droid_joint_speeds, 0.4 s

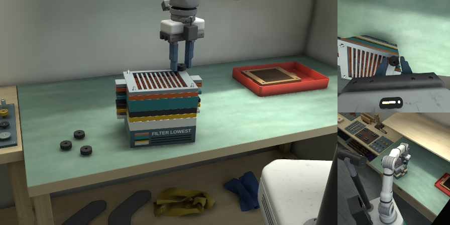R joints -48 24 97 1 59 -167, 415 396 972, -1 0 -100, 57 -82 -1, 36. Torso joints 435. Camera -539 426 1302, 90 0 -45, 1 -100 3

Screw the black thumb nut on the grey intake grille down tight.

[0.00, 0.00, 0.00, 0.00, 0.01, -0.01, 1.00, 0.000]
